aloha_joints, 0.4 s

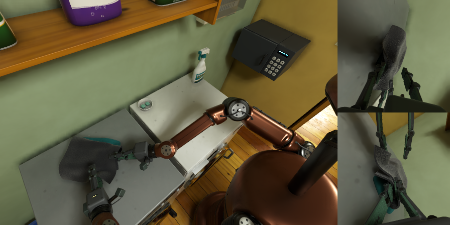R joints 133 9 -111 76 16 -26 39, 691 442 81, 58 75 -33, 29 18 94, 6. L joints 103 127 -101 107 -33 18 -138, 661 541 104, 88 -18 -43, 42 -9 90, 57. Torso joints 155. Camera 330 475 842, 42 -43 -80, -65 -76 7
[1.792, 2.214, -1.763, 1.867, -0.574, 0.310, -2.402, 0.42, 2.324, 0.152, -1.937, 1.321, 0.285, -0.453, 0.687, 0.04, 0.155]

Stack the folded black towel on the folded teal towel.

[1.835, 2.236, -1.843, 1.898, -0.548, 0.284, -2.464, 0.10, 2.324, 0.153, -1.936, 1.322, 0.286, -0.454, 0.688, 0.00, 0.155]
